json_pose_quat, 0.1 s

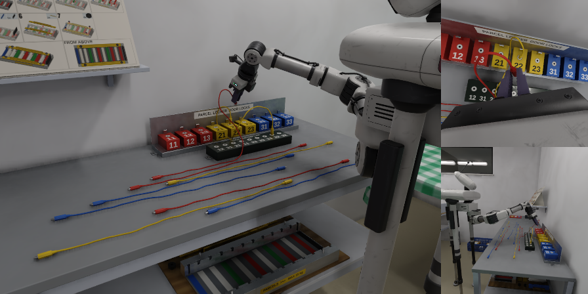R 910 -37 192, 56 -3 -83, 31 -92 24, 11. Base. Camera -209 723 511, 79 -49 -36, -52 -85 0
{"arm": {"position": [0.910, -0.037, 0.192], "rotation": [0.074, 0.938, 0.189, 0.282], "gripper": 0.011}, "base": [0.000, 0.000, 0.000]}

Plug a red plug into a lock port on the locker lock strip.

{"arm": {"position": [0.929, 0.004, 0.193], "rotation": [0.050, 0.933, 0.125, 0.333], "gripper": 0.000}}
